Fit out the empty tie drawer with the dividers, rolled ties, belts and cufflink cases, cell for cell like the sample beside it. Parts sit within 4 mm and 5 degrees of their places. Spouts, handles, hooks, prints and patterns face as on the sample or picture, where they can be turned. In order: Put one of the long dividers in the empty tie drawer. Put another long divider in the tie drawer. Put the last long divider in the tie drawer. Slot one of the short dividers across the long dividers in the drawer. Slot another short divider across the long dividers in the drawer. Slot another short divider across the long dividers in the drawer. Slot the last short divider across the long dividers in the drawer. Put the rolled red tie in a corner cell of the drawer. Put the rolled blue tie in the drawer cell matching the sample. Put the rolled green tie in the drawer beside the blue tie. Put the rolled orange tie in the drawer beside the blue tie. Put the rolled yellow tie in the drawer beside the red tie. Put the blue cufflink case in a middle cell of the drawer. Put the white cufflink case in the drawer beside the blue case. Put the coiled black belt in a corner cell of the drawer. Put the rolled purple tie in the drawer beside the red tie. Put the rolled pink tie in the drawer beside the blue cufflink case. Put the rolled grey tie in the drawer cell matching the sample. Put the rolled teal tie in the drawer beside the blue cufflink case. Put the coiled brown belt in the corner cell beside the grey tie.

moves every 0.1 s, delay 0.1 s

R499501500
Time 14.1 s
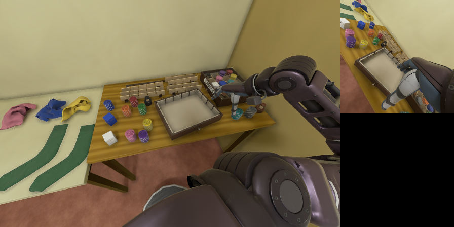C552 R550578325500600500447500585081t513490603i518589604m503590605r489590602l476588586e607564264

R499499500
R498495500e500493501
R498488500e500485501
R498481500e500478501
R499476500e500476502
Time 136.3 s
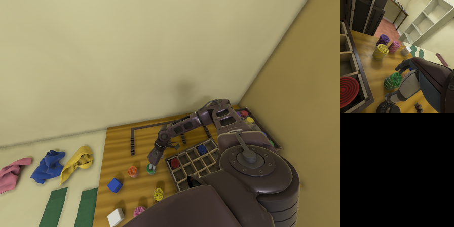C552 R480663294501600501442501419061t513503604i520577605m505576606r492534556l482533550e548588322

R482512493
R492512497
hold
hold
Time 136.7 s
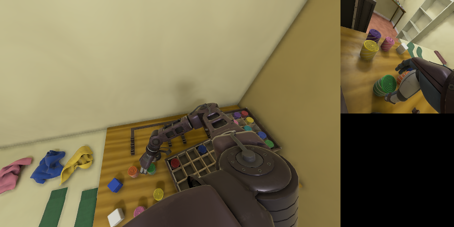C552 R472667291501600500439501421061t513503604i520577605m505576606r492534556l482533550e540592321

hold
R500501499500501500500
hold
hold
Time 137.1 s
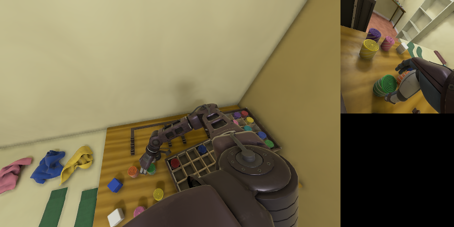C552 R472667291500600500438501421061t513503604i520577605m505576606r492534556l482533550e540592321

hold
R500507500
R500513500
R500520500500501501500
R500522500500501501500t500506500i500493500m500494499
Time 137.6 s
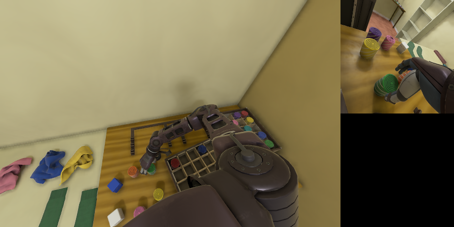C552 R472669291501600500438500421061t513503604i520577605m505576606r492534556l482533550e540593320

R500520500m500489499
R499515500t500506500i500494500m500493500
Rt500505500i500494500m500495500
R500504499t500505500
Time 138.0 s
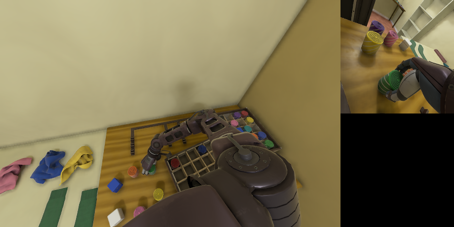C552 R472676292500600500438500422048t513508604i520570605m505568605r492534556l482533550e539597317

Rt500502500i500499500m500499500
Rt500503500i500499500m500499500r500500498l500500499
Rt500503500m500498500l500500498
hold
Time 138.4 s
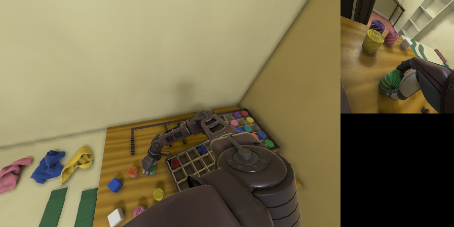C552 R472677292500600500438500422043t513511604i520567605m505566605r492534555l482533550e539598317

Rr500501498
Rt500503500i500498500m500498500l500500499
hold
hold
Rt500503500i499498500m500498500
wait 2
R499494500e501491506
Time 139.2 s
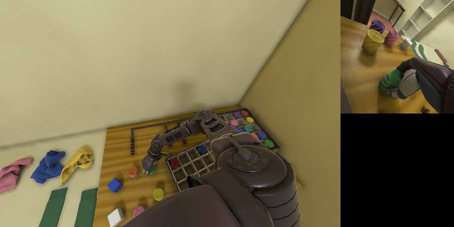C552 R472677292500600500438500422038t513514604i520565605m505564605r492535552l482533548e539598317

R499485500
R499472500t500501500r500500501
R500462499
R503456503500504500500l500500501
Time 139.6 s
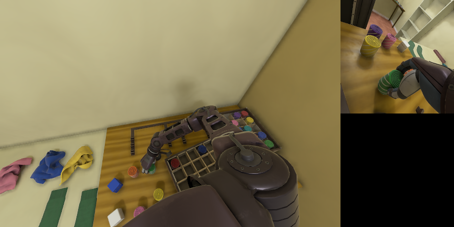C552 R472669292500600500437500422038t513514605i519565605m505563605r492535553l482533548e540594320

R508458509500509500500
R515470517499517500500r500499501
R521484524499524499500
R529495530500532499500
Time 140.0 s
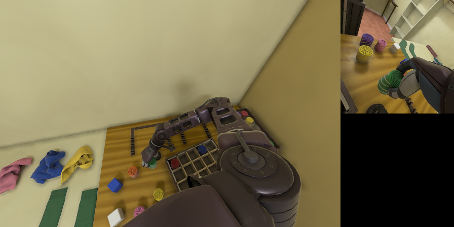C552 R476655296499600500426500433038t513514605i519565605m505563605r492534554l482533549e549585323

R535499534500537500500
R540501534500540500500
R541502532500542500500
R543502529500543499500
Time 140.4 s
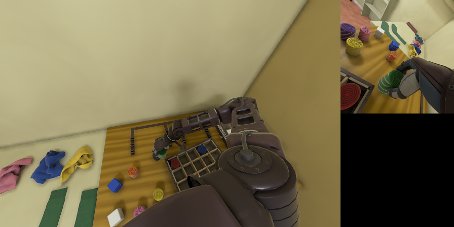C552 R490654310500600500403500477038t513514605i519565605m505563605r492534554l482533549e567580318

R543502525500542500500
R545502522500542500500
R546502519500542500500
R548502517500543499500
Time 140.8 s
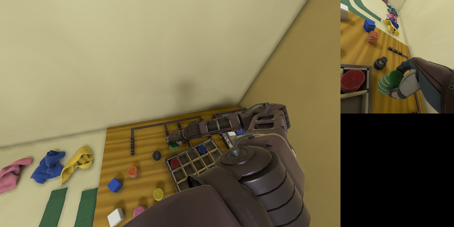C552 R508654320500600500406500533038t513514605i519565605m505563605r492534554l482533549e584577307

R548502515500543499500
R549502511501543500500
R549502508501543500500
R550502505500542500500
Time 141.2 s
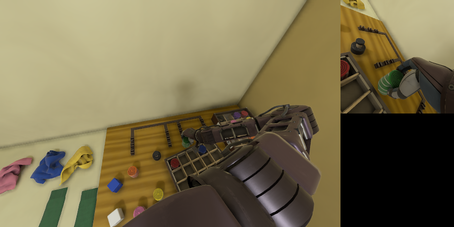C552 R527655325500600500439500580038t513514605i519564605m505563605r492534554l482533549e592571299

R551502503500542500500
R554503501500543499500
R553502498500542499500
R548502496500538499500
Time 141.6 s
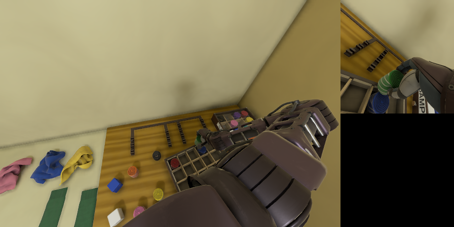C552 R547655327500600500491500600038t513514605i519564605m505563605r492534554l482533549e595564298

R541502495500532499500
R529502495500523499500
R520502496500516499500
R509502498
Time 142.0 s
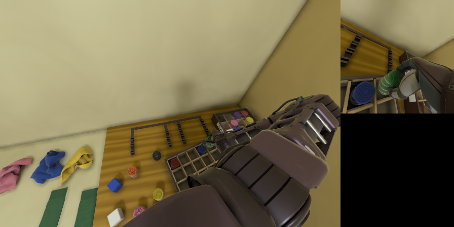C552 R562655325500600501530499595038t513514605i519564605m505563605r492534554l482533549e596560298

R503501499500503500500
hold
hold
R499501500
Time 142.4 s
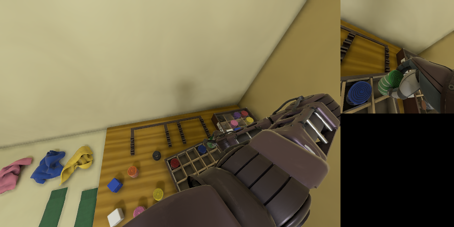C552 R564655325500600501534499594038t513514605i519564605m505563605r492534554l482533549e596559298

hold
hold
hold
hold
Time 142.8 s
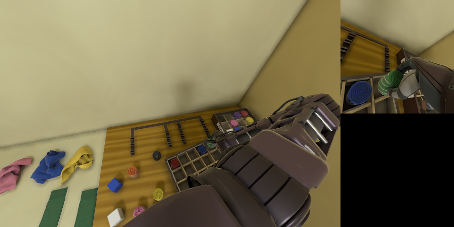C552 R564655325500600501534499594038t513514605i519564605m505563605r492534554l482533549e596559298

R499507501499500500500
R499514502
R499524501499500500500
R500530500e497523497
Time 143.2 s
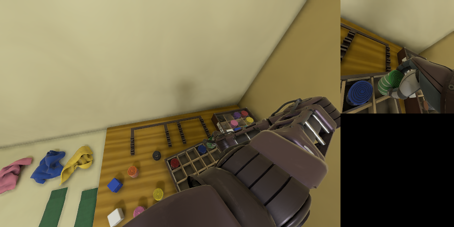C552 R564659326500600500534500594038t513514605i519564605m505563605r492534554l482533549e596561298

R500531499
R499528500
R499521500
R499515500t500501500l500500501
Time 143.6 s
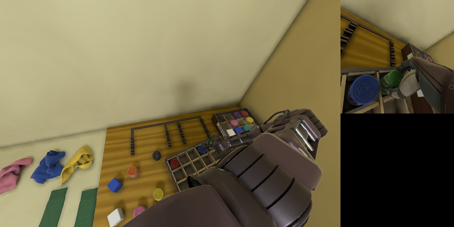C552 R564670325500600499534501594038t513514605i519564605m505563605r492534554l482533549e594571296

R499508500t500498500i501502500m500502500r500500501
Rt500494500i501506500m500507500
R499502500t500491500i500509500m500510500
Rm500508500
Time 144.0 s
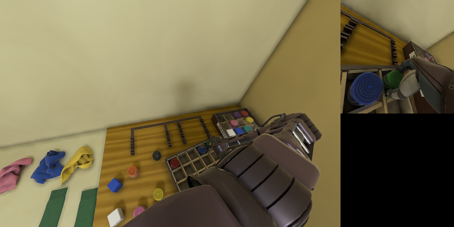C552 R564673326500600500534500594046t512510605i520568605m505568605r492534555l482533550e594575295

Ri500504500m500505500
Ri500504500
Ri501504500m500503500
R499497500i501505500m500503500
R499490500t501498500m500504500
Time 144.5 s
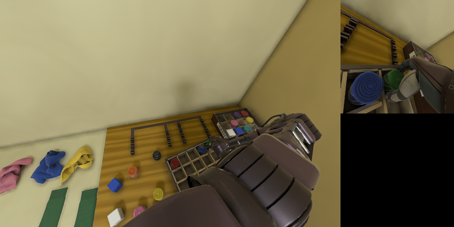C552 R564673326500600500534500594055t512505605i519572605m505573605r492534555l482533550e594575295

R497482500500499500500t500499500i501505500m500502500
R494476499501497500500i500499500m500499500
R485476495501492500500t500498500i499500500m500501500
R473485491500485500500m500501500
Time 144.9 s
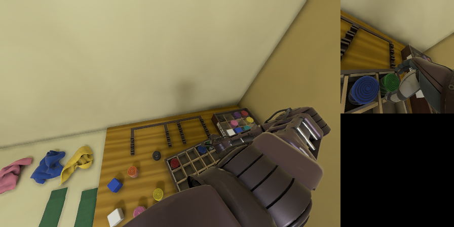C552 R563665325500600500532500595059t513504605i520576605m505575605r492534555l482533550e595570296

R459494487500478500500t500499500
R446500483500471500500
R438501481500467500500
R435501479500465500500
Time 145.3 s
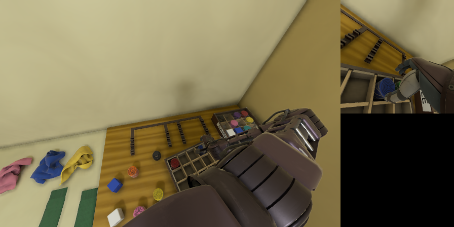C552 R546662320500600500500500600061t513502605i519576605m505576605r492534555l482533550e594571296

R434501479500464500500
R433502479500464500500e484526505
R432502479500463501500
R433501479500464501500
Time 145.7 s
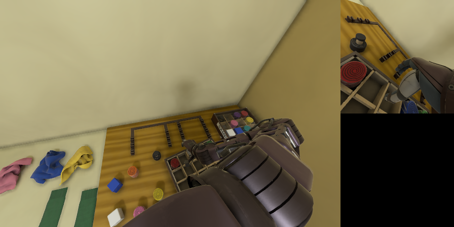C552 R521663312501600500454500589062t513502605i519576605m505576605r492534555l482533550e590583296

R434501479500464501500
R434501479500464500500
R434502479500464500500e459521522
R434502479500464500500
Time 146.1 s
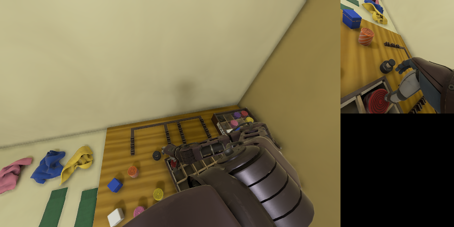C552 R495663303500600501418500557062t513502605i519576605m505576605r492534555l482533550e578594300

R433501479500463500500
R433501479499463500500
R435501479499464500500
R437501480500466500500e429492528
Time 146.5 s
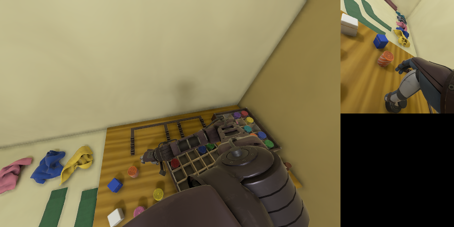C552 R470663295501600500401501511062t513502605i519576605m505576605r492534555l482533550e557601309

R445502482500470500500
R454503486500475500500
R468507489500482500500
R482512493500490500500
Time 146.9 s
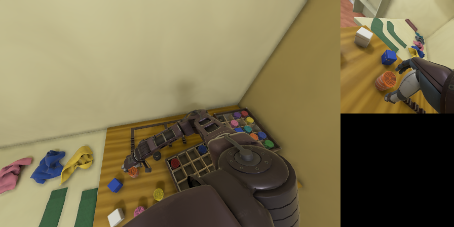C552 R450664289501600501404501472062t513502605i519576605m505576605r492534555l482533550e531598318

R492512496
R498508498
R500503499500500501500
hold
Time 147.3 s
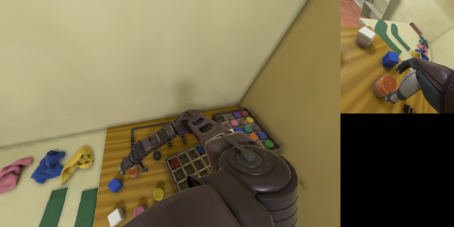C552 R446667287501600500406501467062t513502605i519576605m505576605r492534555l482533550e524597318

hold
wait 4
R500502499
hold
hold
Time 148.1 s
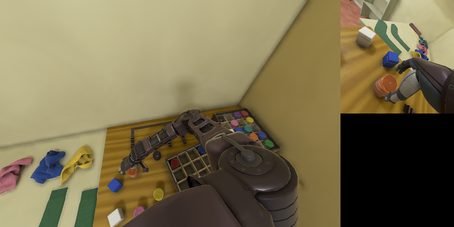C552 R447667287500600500406500467062t513502605i519576605m505576605r492534555l482533550e524597317

hold
R499506499
R499513500
R500520500500500499500
R500523500t500505500i500494500m500494500
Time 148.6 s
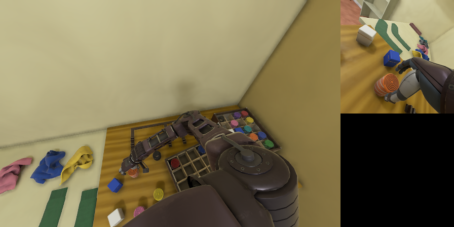C552 R446670288500600500406500467062t513502605i519576605m505576605r492534555l482533550e524598317

R500521499t500501500i500499500m500499500
R499515499t500503500i500499500m500499500r500500499l501500499
R499508499t500504500i501495500m500495500r500500501l501500500
Ri500495500m500495500l500500501
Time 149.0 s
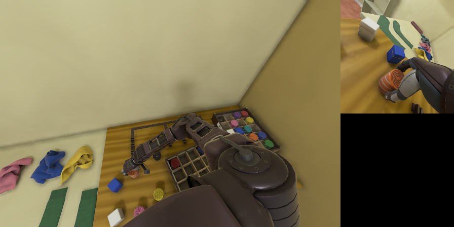C552 R447677288501600500406501467056t513505605i519574605m505574605r492534555l482533549e522601314

Rt500504500i500495500m500495500l500500501
Rt500504500i500495500m500495500
Rt500504500
Rt500504500
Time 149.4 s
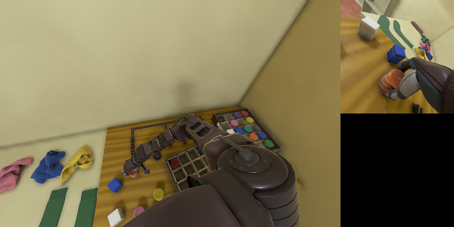C552 R447677288501600500406501467044t513510605i520567605m505567605r492534556l482533550e522601314

Rr500500499l500500499
Ri500498500m500498500r500500498
Rl500500498
Rt500503500i500498500m500498500r500500498
Ri500498500m500498500
Ri500498500r499501499
Rt500503500i500497500m500498500
R499497500i500498500
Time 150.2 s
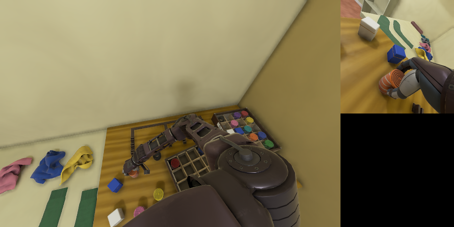C552 R447677288501600500406501467039t513513605i520564606m505564605r492534553l482533548e522601314

R499491500
R499480499i500498500m500498500
R500468499r500500501
R502459501500499500500l500500501
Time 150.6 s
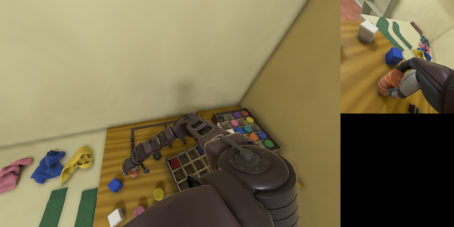C552 R447672287501600500406501467037t513514605i520563606m505563606r491534553l482533548e523600315

R506456504500498500500m500498499
R515462510500496500500e515468522
R526475517500493500500
R538488524499491500500
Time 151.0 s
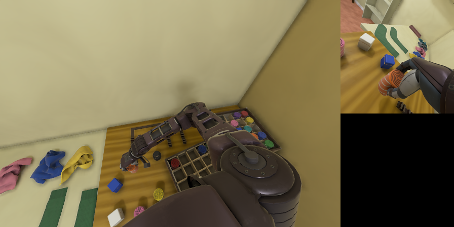C552 R451656290500600501407500463036t513514605i520562606m505562605r491534554l482533549e528591322

R548497529499488500500
R555501531500487499500r500500501
R559502529500486499500
R562502525500485500500
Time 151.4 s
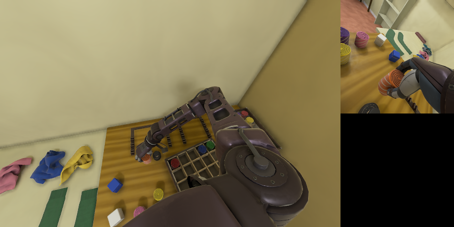C552 R470654301500600500414500449036t513514605i520562606m505562605r491534554l482533549e540577328

R563502520500485500500
R566502516500484500500
R566502511500484499500
R567502507500484499500
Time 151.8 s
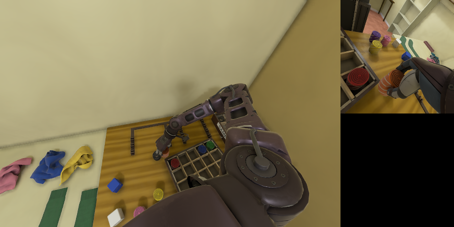C552 R495654309500600500426500433036t513514605i520562606m505562605r491534555l482533549e559571325

R567502504501484499500
R568502499500484500500
R567502495500484500500
R567502492500485500500
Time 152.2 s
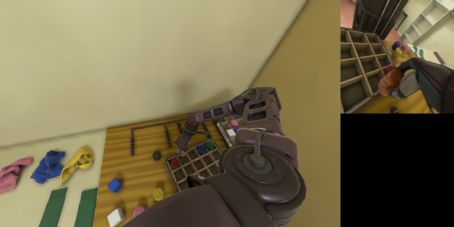C552 R521655310500600500442500419036t513514605i520562606m505562605r491534555l482533549e576568317

R566502489500485499500
R559502487500487499500
R551502487500488499500
R539502489500491499500
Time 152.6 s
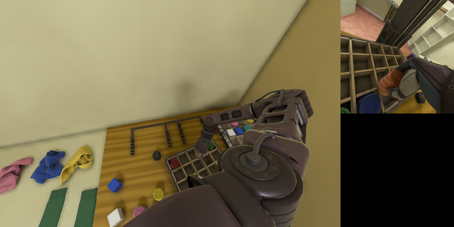C552 R546655306500600500458500409036t513514605i520562606m505562605r491534555l482533549e587563308

R528501492500493499500
R516501495
R506501497
hold
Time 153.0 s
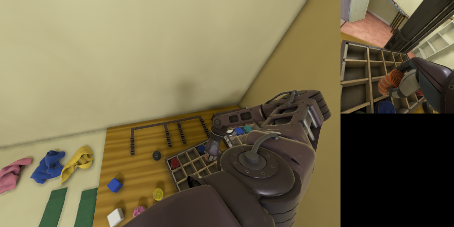C552 R556655304500600500465500406036t513514605i520562606m505562605r491534555l482533549e592560303

hold
R499501500
hold
hold
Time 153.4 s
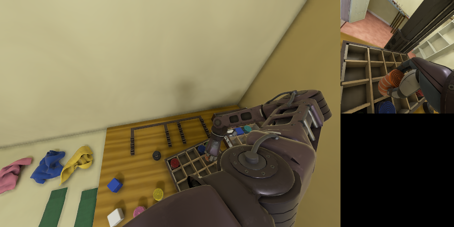C552 R557655304500600500465500406036t513514605i520562606m505562605r491534555l482533549e592560303

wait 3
R498500500
hold
hold
R499501500
hold
hold
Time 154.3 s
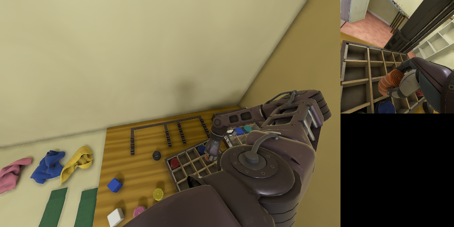C552 R556655304500600500465500406036t513514605i520562606m505562605r491534555l482533549e592560303

R500507499
R501514498
R501524499e490509510
R501530499e486513513
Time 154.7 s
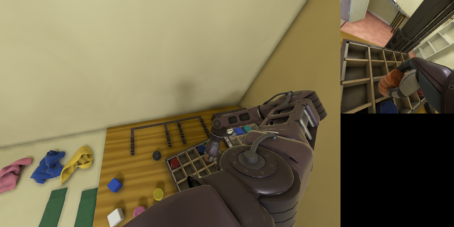C552 R557659303500600500465500406036t513514605i520562606m505562605r491534555l482533549e591561304

R500532500501499500500
R499529499
R499522499
R499515500m500499500
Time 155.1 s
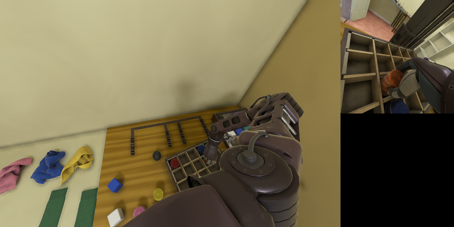C552 R557670303500600500466500406036t513514605i520562606m505562605r491534555l482533549e585568309

R499508500t500499500i500502500m500502501
R500504500t500494500i500508500m500508501l501500501
Rt500491500i500511500m500512500r500500501
R499501500l500500501
